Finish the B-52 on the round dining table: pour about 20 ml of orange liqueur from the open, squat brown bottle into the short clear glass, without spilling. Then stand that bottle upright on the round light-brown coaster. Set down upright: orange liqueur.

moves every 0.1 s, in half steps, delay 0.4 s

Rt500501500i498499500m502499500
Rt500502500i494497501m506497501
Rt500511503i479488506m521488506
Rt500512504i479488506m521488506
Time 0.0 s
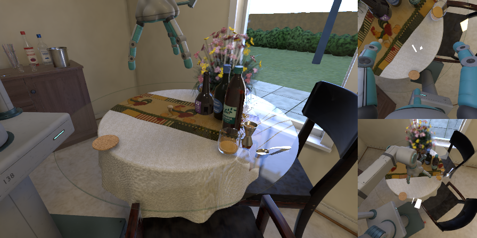C529 R489529403511599506467509406184t500394679i591553679m409553679e384440357

Rt500511503i479488504m521488504
Rt500507501i479488502m521488502
Rt500506500i479488500m521488500
Rt500507500i482489500m518489500
Rt500508500i484491500m516491500
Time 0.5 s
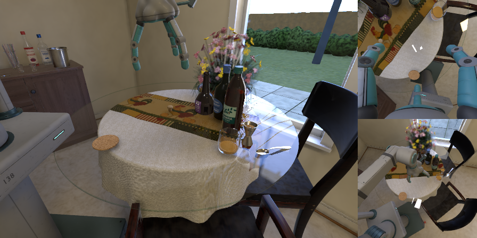C529 R489529403511599506468509406158t500404682i574543684m426543684e384440357

Rt500510500i486492500m514492500
Rt500512499i486492499m514492499
Rt500512498i485491498m515491498
Rt500512497i485491497m515491497
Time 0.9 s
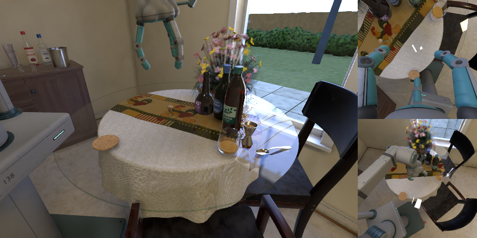C529 R489529403511599506468509406109t500415683i547527685m453527685e384440357

Rt500509497i485491496m515491496
Ri486492496m514492496
R500500504502498499500i488493496m512493496
R501502513504496500500
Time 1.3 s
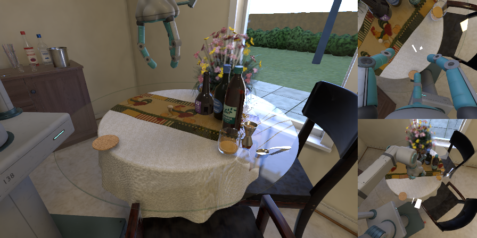C529 R489529403511599506468509406077t500428682i532518685m468518685e384440357

R502504522509496499500
R504506530511494498500
R504506537514492496500
R505508546517490497500
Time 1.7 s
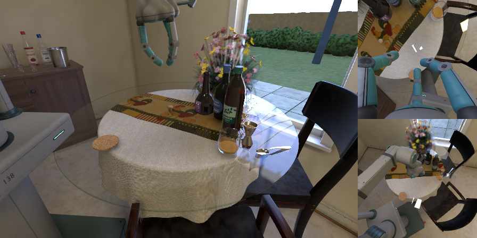C529 R489529404512599506468510406044t500437679i514508680m486508680e384440357

R508506551520488495500
R510506558524488493500
R512500565525488491500
R513498572527488490500
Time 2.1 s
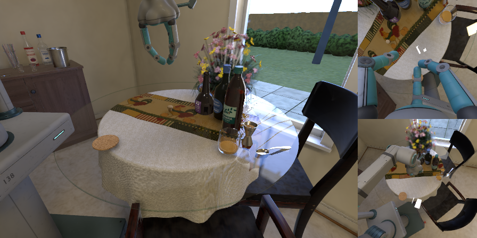C529 R490530411513598515473518405038t500438679i511506679m489506679e385440358

R516494572529490487500
R520490575530492484500
R523484575531492481500
R526480573532494480500
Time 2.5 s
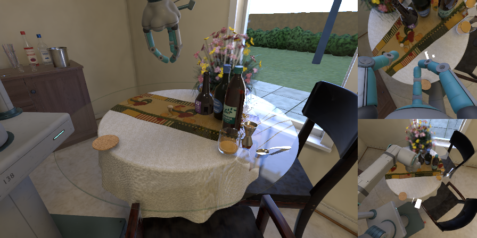C529 R492531424515594532483534408038t500438679i511506679m489506679e387441359

R531476570531498478500e511498507
R535474565529502475500
R541472559528504473500
R545470550525508473500
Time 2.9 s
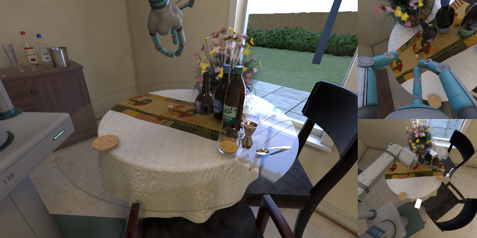C529 R496529442522582552494554416038t500438679i511506679m489506679e388442360

R546470540522514475500
R548472532519518474500e511502510
R549478519515520474500e513500510
R551484506510524478500e513504510
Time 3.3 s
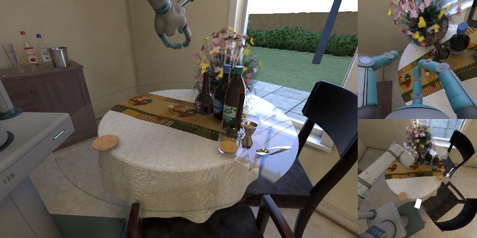C529 R505522457535564568505571430038t500438679i511506679m489506679e391443363

R548486498506528480500e511506510
R545496489502530485500e511506510
R540504480497530488500e511508510
R534514475494530490500e512508509
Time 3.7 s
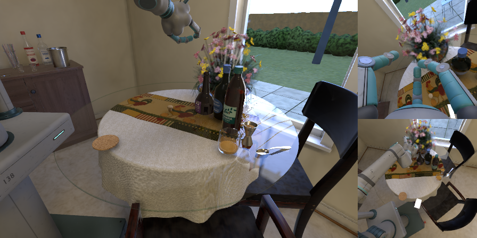C529 R516516465555546570512579439038t500438679i511506679m489506679e394443365

R527518472490532495500e512508509
R519530470484530501500e513508510
R507542472478526502500e514510515
R497548483473520505500e513512520
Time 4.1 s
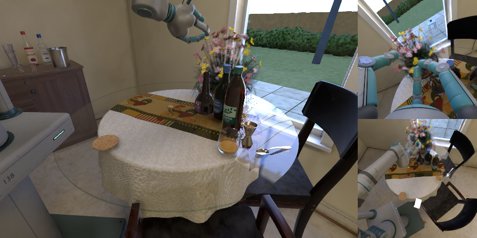C529 R527516462574537557508578438038t500438679i511506679m489506679e396444368

R490550495469512507500
R482554504466506507500
R477554512465502508500
R474550516466498509500
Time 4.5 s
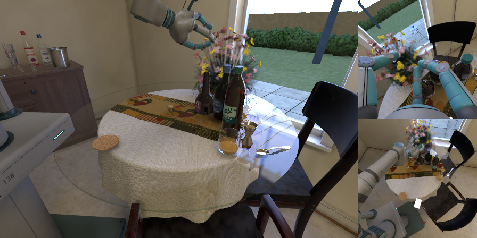C529 R531522455585541534494570429038t500438679i511506679m489506679e399446370

R472548515468496508500
R470546516470496509500
R470544516471494511500
R472540515473494510500
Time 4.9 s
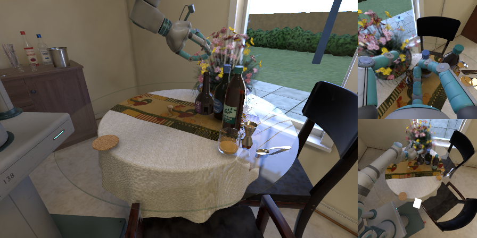C529 R527536455583553515486546412038t500438679i511506679m489506679e403450378

R472534512476494507500
R474530511479494508500e502518515
R476526510482494509500
R478524506484494508500
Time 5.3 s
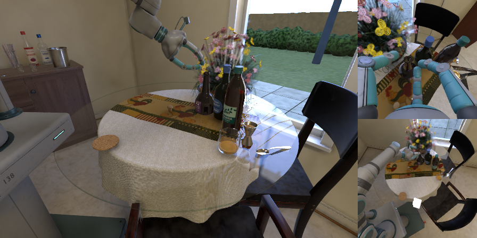C529 R521546457579560506487526404038t500438679i511506679m489506679e405453382

R483520506487496506500
R487512506491498505500
R490508504495498503500
R496506500497498502500
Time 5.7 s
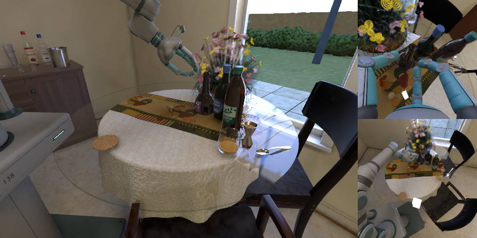C529 R515553460576565499491509401038t500438679i511506679m489506679e405456386

hold
hold
hold
R506506499
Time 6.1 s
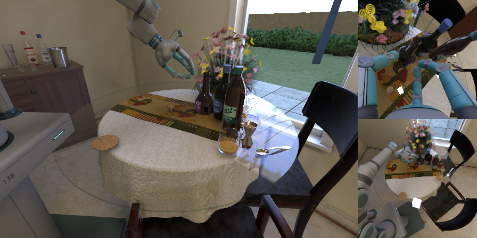C529 R512556461573568496493501400038t500438679i511506679m489506679e406458388

R515516498
R526530496
R535540495
R539546495
R539542495
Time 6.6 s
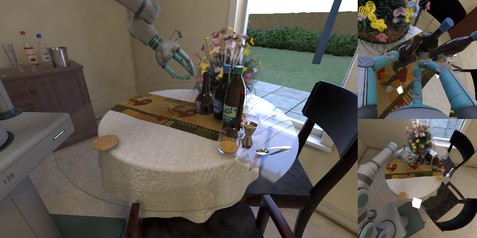C529 R512557461573568495494500400038t500438679i511506679m489506679e406458389

R538540498
R538536498
R532530499
R524522504
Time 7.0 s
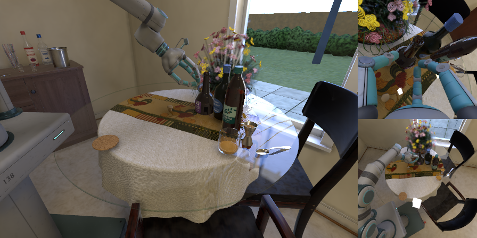C529 R520567459573569495493500400038t500438679i511506679m489506679e413465392

R516514507
R511506503
R504504500
hold
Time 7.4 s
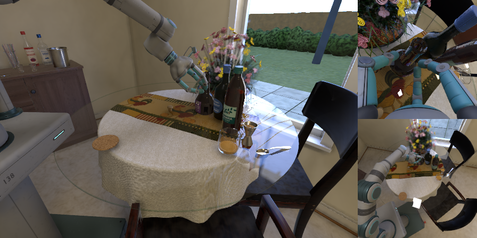C529 R527574459573569495493500400038t500438679i511506679m489506679e418470394

hold
R500498500
hold
hold
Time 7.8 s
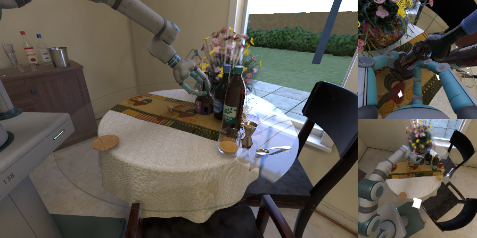C529 R530576460573568495493500400038t500438679i511506679m489506679e420473395

R501498502t500505500i496498500m504498500
R502498503
Rt500505500i496497500m504497500
Rt500505500i496498499m501499499
Rt500505500i496498499
Rt500505500i498499499
Rt500505500i498499499
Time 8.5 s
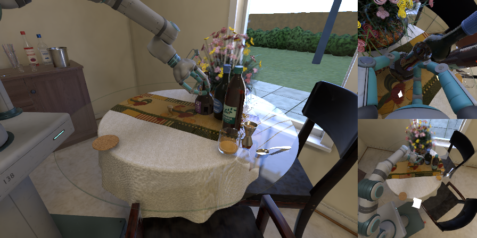C529 R530576460573568495494500400033t500441679i509505679m491505679e420473395

Rt500505500
Rt500505500
Rt500506499i490494494m509495495
Rt500519494i475486481m524486482
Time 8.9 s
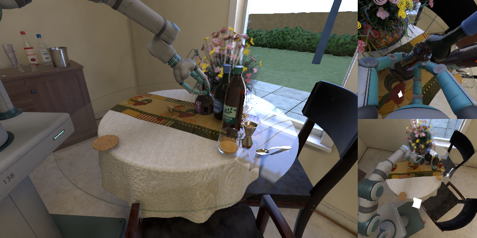C529 R530576460573568495494500400029t500447679i508504680m491505679e420473395

Rt500531488i463479466m535479468
Rt500533486i461478462m537479464
Rt500534486i461478462m538479464
hold
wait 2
